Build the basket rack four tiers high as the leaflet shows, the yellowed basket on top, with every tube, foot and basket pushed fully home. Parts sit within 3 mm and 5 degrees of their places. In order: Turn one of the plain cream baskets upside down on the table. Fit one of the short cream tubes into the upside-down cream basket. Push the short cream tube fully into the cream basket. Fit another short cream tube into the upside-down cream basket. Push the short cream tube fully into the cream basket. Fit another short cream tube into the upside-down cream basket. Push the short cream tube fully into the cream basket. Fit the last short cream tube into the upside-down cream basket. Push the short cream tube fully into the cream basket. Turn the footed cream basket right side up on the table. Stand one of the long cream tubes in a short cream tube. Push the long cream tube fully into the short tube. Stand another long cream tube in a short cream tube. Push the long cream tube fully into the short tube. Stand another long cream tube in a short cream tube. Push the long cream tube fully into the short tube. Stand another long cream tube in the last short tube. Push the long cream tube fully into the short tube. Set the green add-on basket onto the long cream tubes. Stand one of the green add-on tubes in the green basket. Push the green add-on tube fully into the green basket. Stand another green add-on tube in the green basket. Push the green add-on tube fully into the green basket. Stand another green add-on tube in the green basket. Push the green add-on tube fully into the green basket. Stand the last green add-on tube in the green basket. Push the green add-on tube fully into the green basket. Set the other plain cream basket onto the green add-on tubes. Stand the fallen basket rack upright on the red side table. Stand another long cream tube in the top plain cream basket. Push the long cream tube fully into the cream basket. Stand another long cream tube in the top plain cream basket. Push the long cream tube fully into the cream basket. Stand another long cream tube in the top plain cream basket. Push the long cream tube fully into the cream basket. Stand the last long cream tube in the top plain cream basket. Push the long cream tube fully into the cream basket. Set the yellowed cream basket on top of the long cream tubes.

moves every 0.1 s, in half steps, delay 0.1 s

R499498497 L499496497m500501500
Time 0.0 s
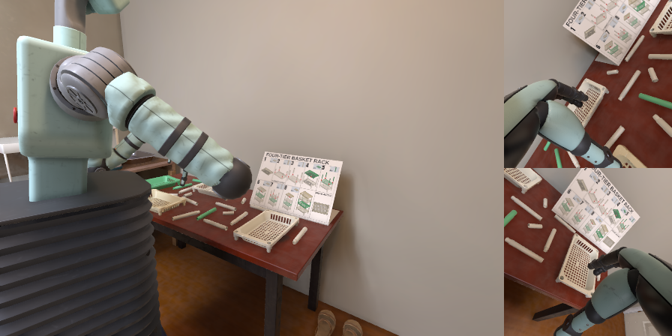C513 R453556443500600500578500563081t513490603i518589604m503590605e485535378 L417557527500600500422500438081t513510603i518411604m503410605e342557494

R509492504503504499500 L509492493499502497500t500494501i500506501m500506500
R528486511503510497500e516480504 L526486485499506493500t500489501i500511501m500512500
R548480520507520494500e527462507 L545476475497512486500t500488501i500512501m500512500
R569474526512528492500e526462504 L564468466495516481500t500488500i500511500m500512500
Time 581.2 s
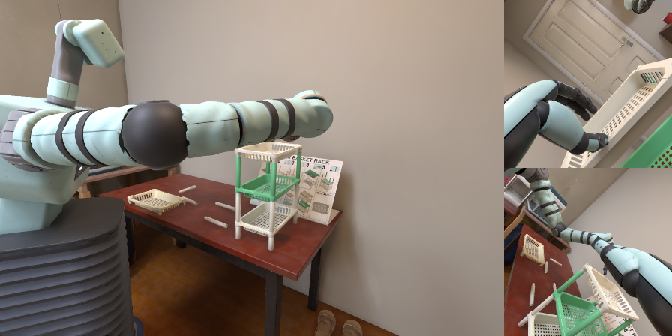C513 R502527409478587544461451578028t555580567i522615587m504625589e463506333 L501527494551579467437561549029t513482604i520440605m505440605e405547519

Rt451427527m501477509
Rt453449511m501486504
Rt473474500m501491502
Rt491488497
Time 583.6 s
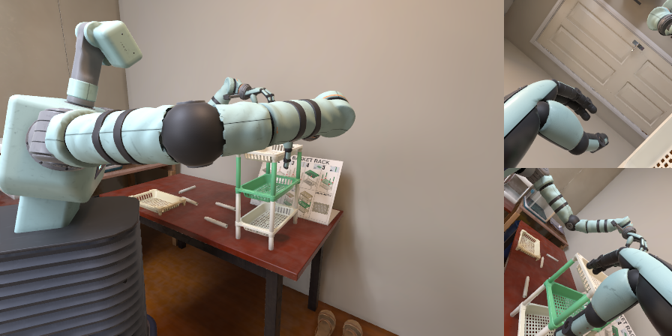C513 R517527412478587543461451578081t512489603i520588605m506590605e475507336 L516497497551579467437561549029t513482604i520440605m505440605e424525524

B554493500
B553492501
B549492501
B544494500
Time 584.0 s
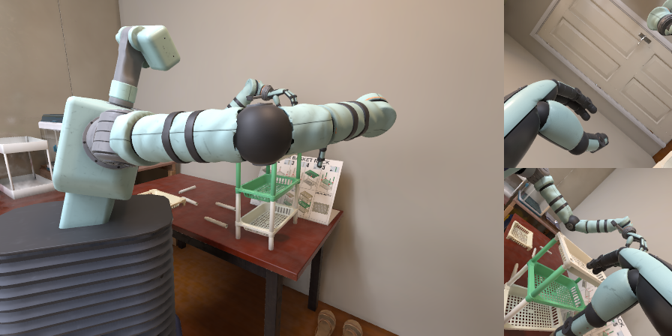C513 R540527418478587543461451578081t512489603i520588605m506590605e497506341 L539497503551580467437560549029t513482604i520440605m505440605e446525529

B537495500
B527496500
B515498500
hold
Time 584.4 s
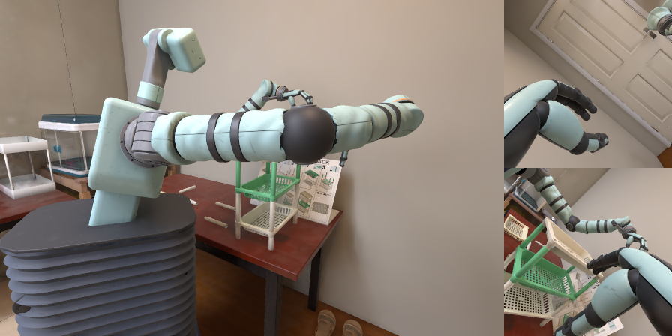C513 R554527421478587543461451578081t512489603i520588605m506590605e513506345 L554498506551580467437560549029t513482604i520440605m505440605e462525534

hold
hold
hold
hold
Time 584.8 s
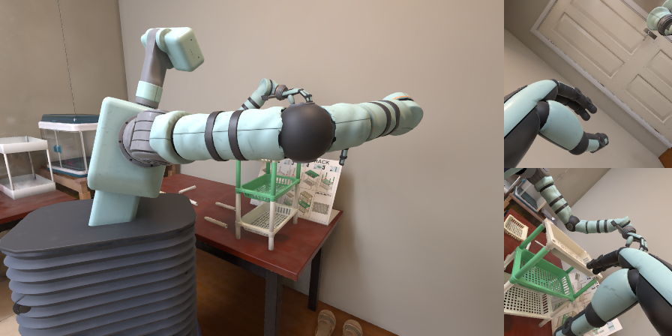C513 R553526421478587544461451578081t512489603i520588605m506590605e514506345 L552497506551579467437561549029t513482604i520440605m505440605e463525534

hold
hold
hold
hold
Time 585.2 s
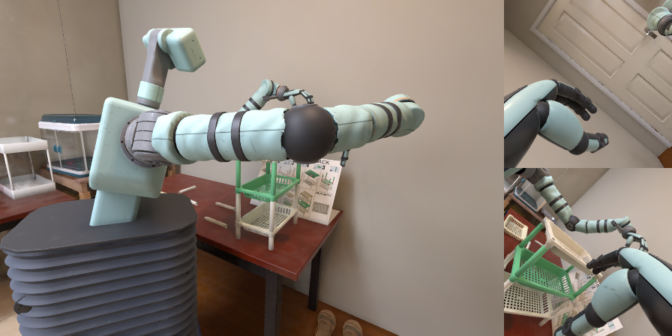C513 R554527421478587544461451578081t512489603i520588605m506590605e515506345 L553497506551579467437561549029t513482604i520440605m505440605e464525534

hold
R482496517496494500500t500507501i500498500m500498500 L487508501504502506500t500497500i500502500m500502500
R461494536492488499500t500510501i500495500m500495500 L472518499510504513500t500495500i500504500m500505500
R440492555486482497500t500509501i500496500m500495500 L457528500515506517500t500495500i500504500
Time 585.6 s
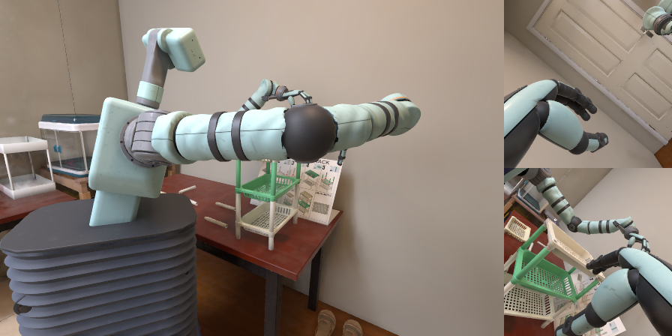C513 R552527423477588541458453578081t513493604i520585606m506589605e515506346 L551499506548582469436557551027t513480604i520441605m505441605e463525534

R426492569483478495500t500507500i500499499m500495500 L444536499517508522500t500495500i500504500m500505500
R419490575482478492500t500507500i500502498m500495500 L442540500520510525500t500496500i500504500m500505500
R419492577482478492500t500506500i501503498m500495500 L442542500521510528500t500496500i500504500m500505500
R419492575485478489500t500507500i501508498m500495500 L442542498519510527500t500496500i500505500m500505500
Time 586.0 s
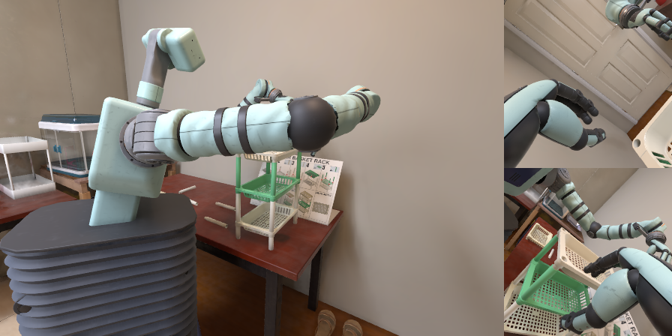C513 R536526438476594525444466575065t513503604i519579607m505582605e517503352 L540508506532592479431538561015t513475604i520446605m505448605e458525539

R420492573486478488500t500506500m500495500 L442542498519510527500t500496500i500505500m500505500
R418492572485480485500t500506500m500495500 L442542498519510527500t500496500i500505500m500505500
R417492574487482484500t500505500m500495500 L445544497520510525500t500496500i500505500m500505500
R418492572490484483500t500505500m500495500 L451546497517508522500t500495500i500505500m500505500
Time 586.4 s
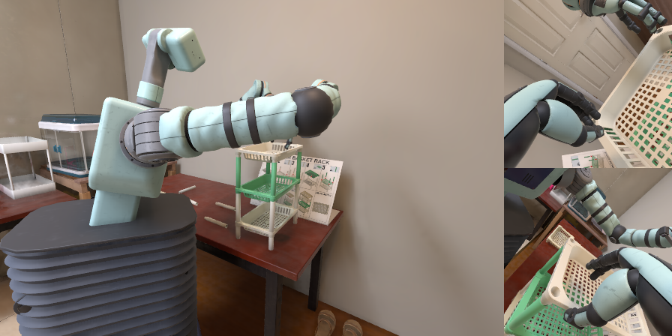C513 R518525454483598509430481569059t513510604i520587605m505576605e520498366 L527518506512599491430515570005t513470605i520452605m505454605e453523545

R422496569491486481500m500495500 L460550497514506519500t500495500i500505500m500504500
R429506562492486482500t500503500m500495500 L476554496508504512500t500495500i500504500
R441516549495488485500t500503500m500495500 L488554497504502506500t500496499i499503499m500503499e494538498
R461532531498494490500m500495500 L494542498t501486494i498507497m499507496
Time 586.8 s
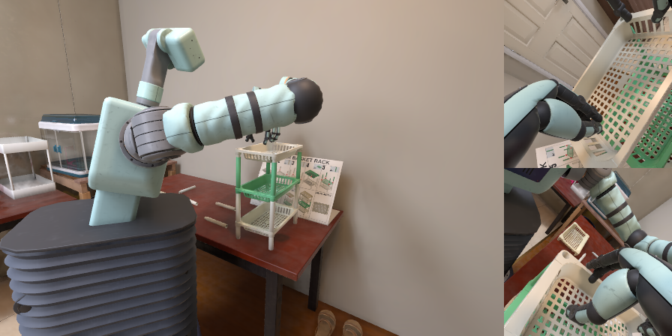C513 R502526468496600501421497561051t513514604i520587605m505570605e520493383 L519531506501600500432501573000t513465605i521457606m505458606e449525548

R478544517500496496500t500502500m500495500 L499526497t501485494i498508497m499507496
R490538504t500502500m500495500 L499510497t500493498i499504499m500503499
R494526498501500498500t500502500m500495500 Lt500498500i499502500m500501500
R499518497i499500500m500496500 Lt500498499
